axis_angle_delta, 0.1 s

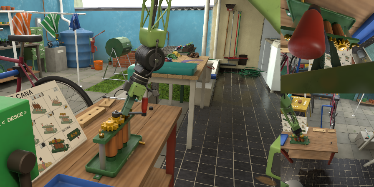R 708 188 171, 25 34 -91, -81 59 0, 15. Base. Camera 59 793 524, 65 -70 -29, -73 -68 0

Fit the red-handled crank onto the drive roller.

position: -0.1 0.0 0.0; gripper: 3.0
base: 0.0 0.0 0.0
